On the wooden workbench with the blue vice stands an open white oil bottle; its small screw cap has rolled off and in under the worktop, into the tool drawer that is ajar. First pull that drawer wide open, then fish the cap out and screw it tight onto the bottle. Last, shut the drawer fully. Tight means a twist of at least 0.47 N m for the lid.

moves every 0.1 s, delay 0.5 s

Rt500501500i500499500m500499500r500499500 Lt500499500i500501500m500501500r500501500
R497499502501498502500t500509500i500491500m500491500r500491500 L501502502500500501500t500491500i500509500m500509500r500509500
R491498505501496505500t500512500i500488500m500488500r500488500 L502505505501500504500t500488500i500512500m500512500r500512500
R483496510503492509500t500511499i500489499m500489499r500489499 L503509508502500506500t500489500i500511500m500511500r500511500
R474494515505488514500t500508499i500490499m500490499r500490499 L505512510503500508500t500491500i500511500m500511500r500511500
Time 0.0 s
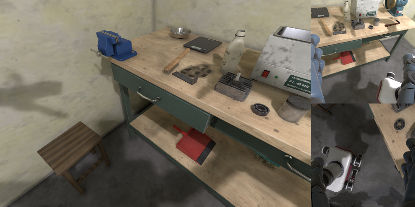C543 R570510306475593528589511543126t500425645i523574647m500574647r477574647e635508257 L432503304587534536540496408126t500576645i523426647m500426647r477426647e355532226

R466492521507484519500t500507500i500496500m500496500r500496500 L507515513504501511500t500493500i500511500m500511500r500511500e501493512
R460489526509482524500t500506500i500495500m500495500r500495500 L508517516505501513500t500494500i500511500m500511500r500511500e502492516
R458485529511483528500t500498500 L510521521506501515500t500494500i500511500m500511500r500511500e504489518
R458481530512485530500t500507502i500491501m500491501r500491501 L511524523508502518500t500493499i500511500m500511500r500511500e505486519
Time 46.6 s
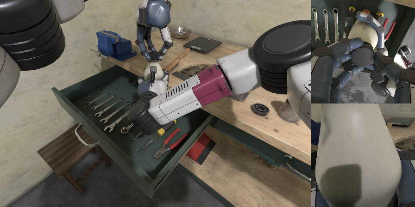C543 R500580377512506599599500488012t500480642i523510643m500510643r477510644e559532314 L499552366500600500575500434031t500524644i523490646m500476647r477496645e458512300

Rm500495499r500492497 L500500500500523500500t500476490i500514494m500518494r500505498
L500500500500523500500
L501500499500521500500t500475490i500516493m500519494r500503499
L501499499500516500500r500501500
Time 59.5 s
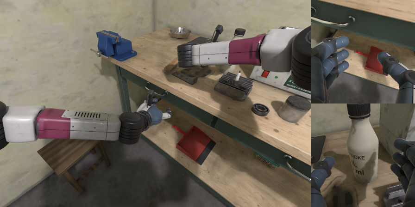C543 R571564403578523558560500420094t500443645i523555646m500555647r477555647e576526312 L504610364539549578589500455046t500533645i523469647m500469646r477469646e407556300

R497496498 L498496499498500501500
hold
hold
hold
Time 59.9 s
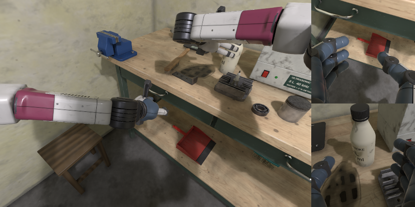C543 R564557398573543554559500419094t500443645i523555646m500555647r477555647e577520310 L500604359535562570589500455046t500533645i523469647m500469646r477469646e405544300

hold
hold
hold
hold
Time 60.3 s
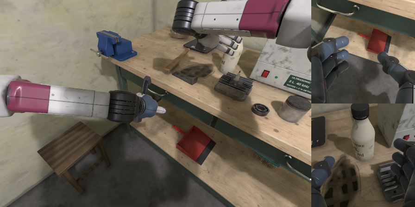C543 R563555397571547552559500419094t500443645i523555646m500555647r477555647e577519310 L499603359534564569589500455046t500533645i523469647m500469646r477469646e405543300

hold
hold
hold
hold
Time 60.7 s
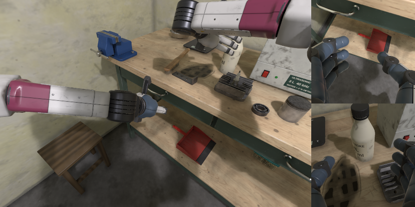C543 R563555397571547552559500419094t500443645i523555646m500555647r477555647e577519310 L499602359534564569589500455046t500533645i523469647m500469646r477469646e405543300

hold
hold
hold
hold
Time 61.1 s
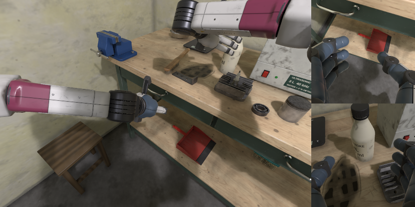C543 R563555397571547552559500419094t500443645i523555646m500555647r477555647e577519310 L499602359534564569589500455046t500533645i523469647m500469646r477469646e405543300

done
